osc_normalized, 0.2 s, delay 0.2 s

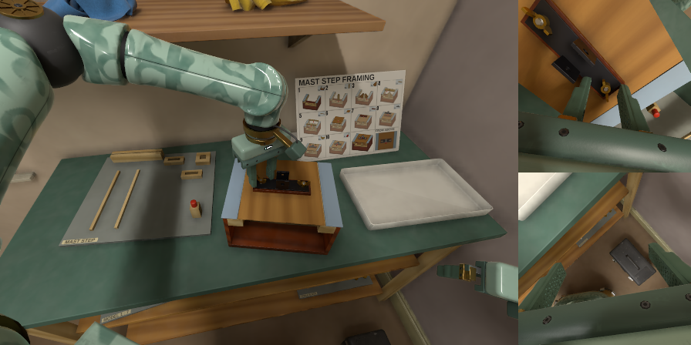R 442 -311 103, 42 1 -91, 0 -100 -1, 110. L 499 143 168, 0 0 -100, -77 63 0, 36. Base. Head 20 46. Camera 164 27 551, 65 24 -72, 34 -94 0

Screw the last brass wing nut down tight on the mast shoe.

[0.000, 0.000, 0.000, 0.000, 0.000, 0.000, -1.00, 0.000, 0.000, 0.000, 0.000, 0.000, 0.000, 1.00, 0.000, 0.000, 0.000, 0.000, 0.000]
